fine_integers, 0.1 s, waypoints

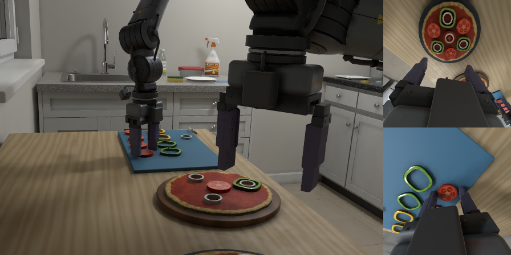R 378 -302 888, -1 0 -100, 77 64 -1, 57. L 333 279 1034, 0 0 -100, 64 -77 0, 94. Base. Camera 543 667 1180, -28 -93 -23, -96 28 4
37788,-30197,88837,-13242,-28426,48,5681,33293,27920,103359,29563,10609,31,9400,0,0,0

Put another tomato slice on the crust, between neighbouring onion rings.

37788,-30198,88437,-13259,-28513,49,5681,33350,27866,103363,29608,10595,42,9400,6,-16,-2
